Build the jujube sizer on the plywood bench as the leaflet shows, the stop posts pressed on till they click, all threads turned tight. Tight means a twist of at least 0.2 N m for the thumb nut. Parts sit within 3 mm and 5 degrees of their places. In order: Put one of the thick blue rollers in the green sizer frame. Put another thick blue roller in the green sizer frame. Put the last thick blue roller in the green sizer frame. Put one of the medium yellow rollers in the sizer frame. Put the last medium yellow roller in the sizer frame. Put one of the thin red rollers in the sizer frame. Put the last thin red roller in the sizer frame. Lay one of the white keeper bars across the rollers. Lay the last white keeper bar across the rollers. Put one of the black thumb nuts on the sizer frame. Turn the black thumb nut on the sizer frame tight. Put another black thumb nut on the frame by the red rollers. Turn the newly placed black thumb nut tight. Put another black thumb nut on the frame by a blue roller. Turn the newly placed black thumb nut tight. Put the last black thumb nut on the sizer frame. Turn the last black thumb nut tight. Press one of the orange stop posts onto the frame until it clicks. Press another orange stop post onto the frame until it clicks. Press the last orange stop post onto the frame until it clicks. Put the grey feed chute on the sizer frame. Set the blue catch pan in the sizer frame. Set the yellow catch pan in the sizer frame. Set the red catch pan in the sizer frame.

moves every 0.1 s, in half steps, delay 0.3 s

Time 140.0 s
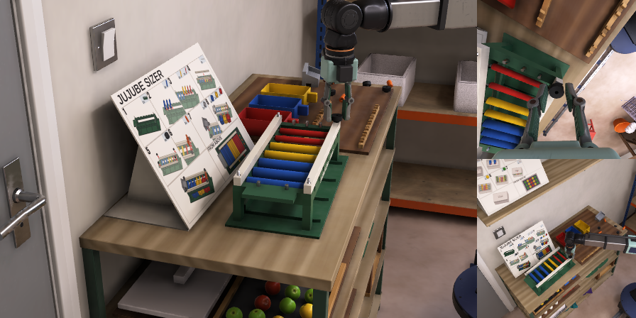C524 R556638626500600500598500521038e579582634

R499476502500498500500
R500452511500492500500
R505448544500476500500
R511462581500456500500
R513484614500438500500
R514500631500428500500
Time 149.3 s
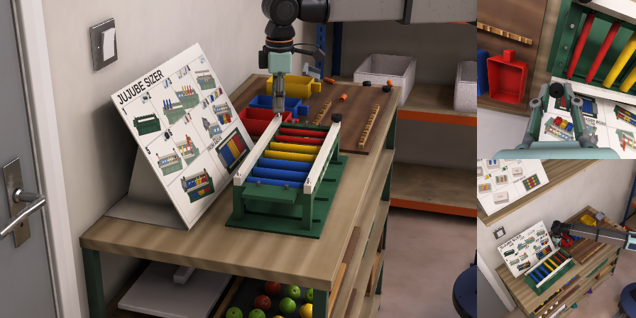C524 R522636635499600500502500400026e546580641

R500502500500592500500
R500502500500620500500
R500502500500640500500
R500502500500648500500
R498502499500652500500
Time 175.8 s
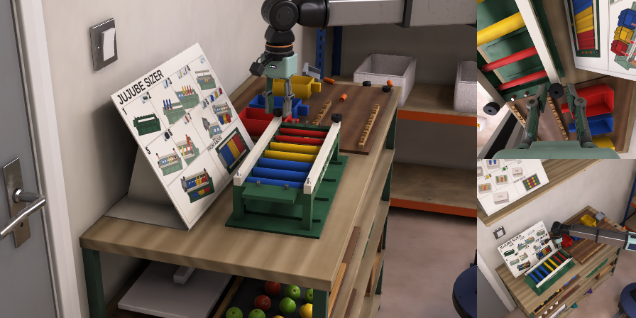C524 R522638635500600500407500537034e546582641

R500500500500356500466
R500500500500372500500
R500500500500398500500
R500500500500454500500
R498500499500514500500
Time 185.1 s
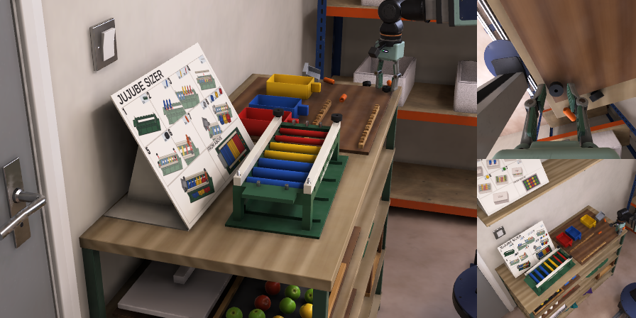C524 R611662749500600500422500562038e633601737

R500500500
hold
R500500500500500500500
hold
hold
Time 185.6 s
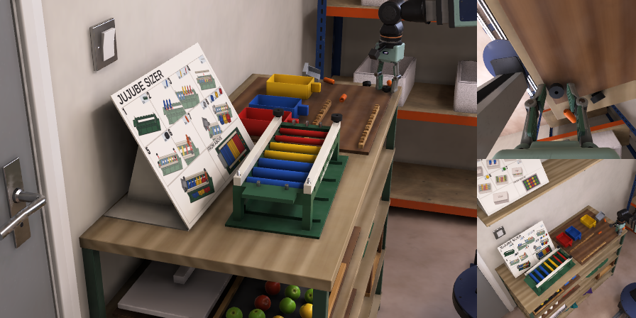C524 R611662749500600501422499562025e633601736

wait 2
R500476500
R498450495500498500500
R484434473500490500500
R469432446500480500500
R451446414500468500500
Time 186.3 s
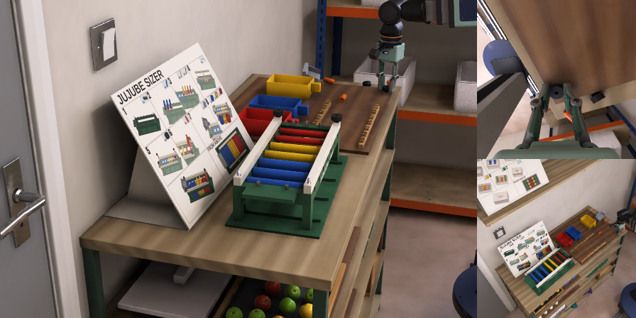C524 R611660749500600500422500562024e633599736

R438458392500460500500
R432468379498454499500
R427474375498452499500
R427474373498452499500
R426476372498452499500
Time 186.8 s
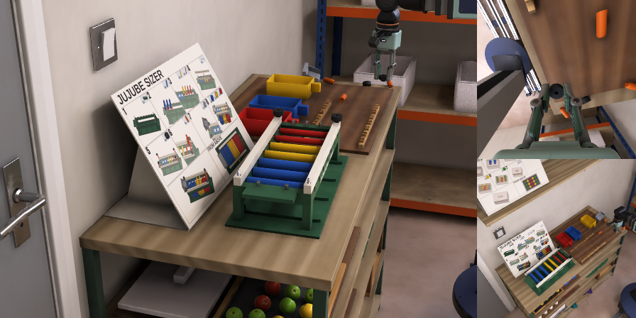C524 R604649736500600501412499548024e626591724

R426474372497452501500
R426474372497452501500
R427474373499452502500
R428476371500452500500
R426476370500452500500
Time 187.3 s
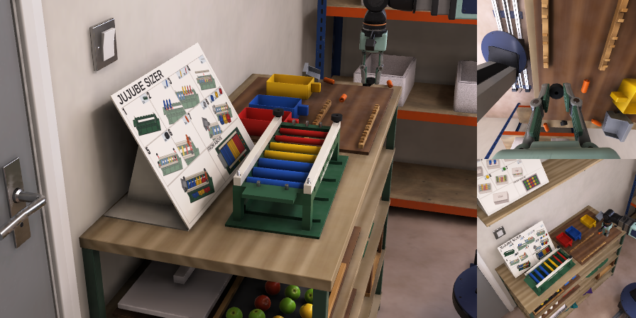C524 R589644711500600501402500517024e612587704

R426476372498454499500
R426474372498454499500
R426474372498452499500
R426474372497452501500
R426474372497452501500
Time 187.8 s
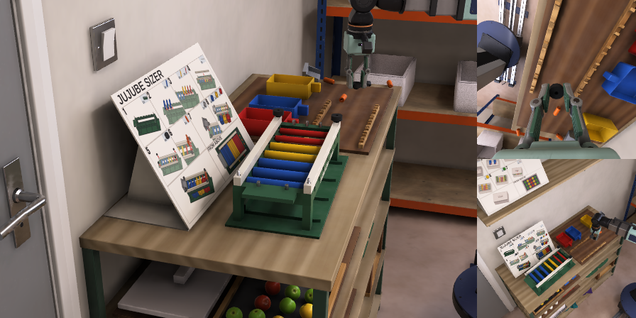C524 R575639686500600501401500485024e598583684

R427474373497452501500
R428476371500452500500
R428478371500452500500
R426478370500452500500
R426482372500452500500
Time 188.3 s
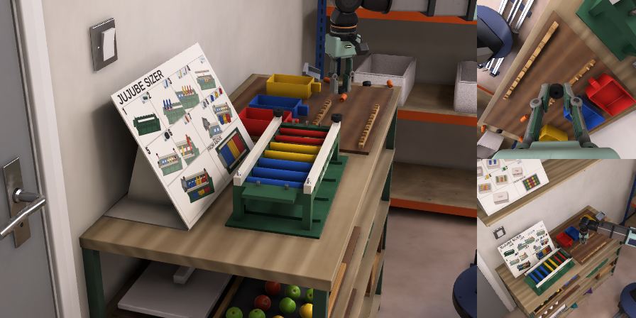C524 R560634662500600500411500454024e584578663

R426484372498452499500
R426490372498452499500
R426492370498452499500
R426496370499452502500
R424496370499452502500
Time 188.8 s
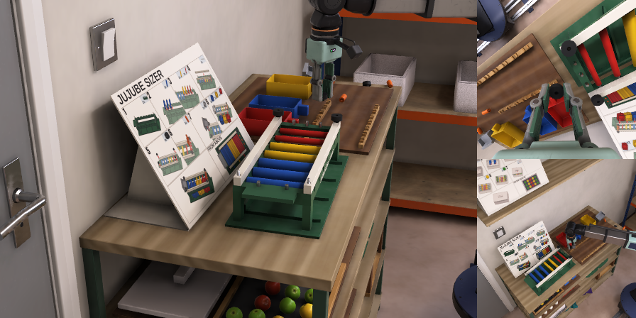C524 R546630636500600501431501428024e568575641

R424496370499452502500
R424496370500452500500
R426496370500452500500
R426496370498452499500
R426498370498452499500
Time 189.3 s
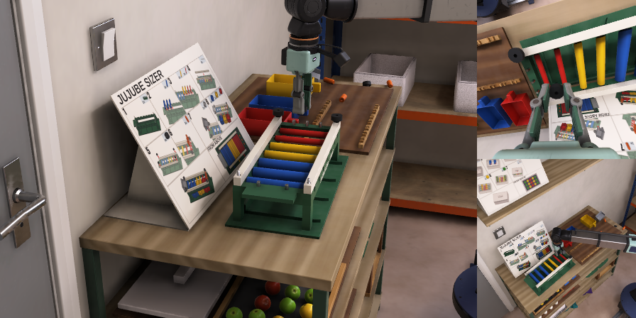C524 R531629611500600501457500409024e553574618

R426498370498452499500
R424498370500452500500
R424496370500452500500
R424496372499452502500
R427498373499452502500
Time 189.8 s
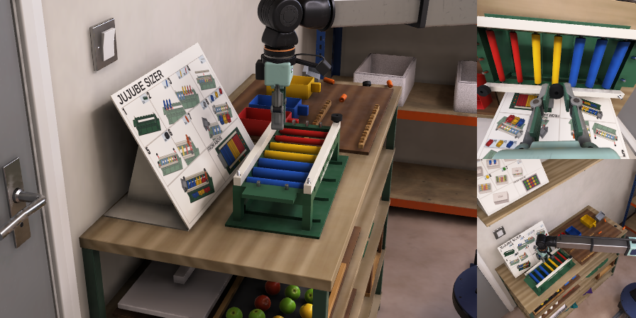C524 R517629586500600500489500401024e537573594

R434502384499458502500
R443506400500462500500
R459516427498474499500
R472526454498482499500
R487530476
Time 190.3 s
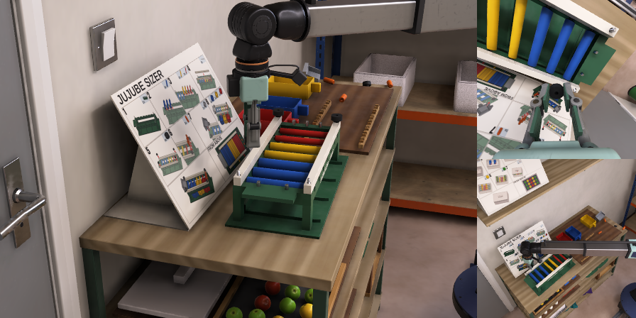C524 R503628561500600501520501402024e523573572

R495528490
R499520497
hold
hold
hold
